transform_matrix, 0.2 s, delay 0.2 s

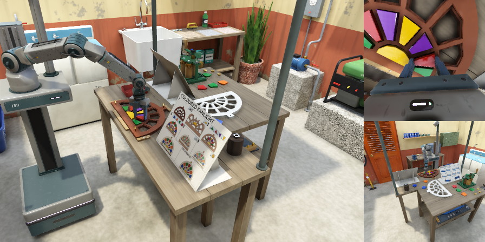R 382 546 40, 1 0 -100, 78 63 0, 53. Base. Camera 1689 71 870, -73 43 -53, 49 87 3
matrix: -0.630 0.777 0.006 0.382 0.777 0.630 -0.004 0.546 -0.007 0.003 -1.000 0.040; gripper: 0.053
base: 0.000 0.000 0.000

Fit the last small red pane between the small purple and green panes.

matrix: -0.629 0.777 0.007 0.382 0.777 0.630 -0.003 0.546 -0.007 0.003 -1.000 0.031; gripper: 0.042
